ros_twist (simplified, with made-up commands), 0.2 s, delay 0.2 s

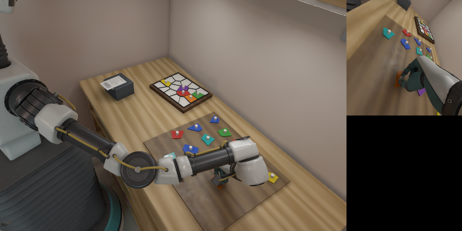R 370 -644 31, 0 0 -100, 54 84 0, 2, tips 15 34 125, 16 57 126, 6 44 70, -10 40 62, -21 39 56. Base. Camera -116 -778 772, 59 44 -68, 63 -78 4

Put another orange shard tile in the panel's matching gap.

twist: {linear: {x: 0.000, y: 0.005, z: 0.149}, angular: {x: 0.00, y: 0.00, z: 0.00}}
gripper: {position: 0.000}
thumb: {thumb_x: 0.000, thumb_y: 0.000, thumb_z: 0.000}
index: {index_x: 0.000, index_y: 0.000, index_z: 0.000}
middle: {middle_x: 0.000, middle_y: 0.000, middle_z: 0.000}
ring: {ring_x: 0.000, ring_y: 0.000, ring_z: 0.000}
little: {little_x: 0.000, little_y: 0.000, little_z: 0.000}
cmd_vel: {linear: {x: 0.000, y: 0.000}, angular: {z: 0.00}}
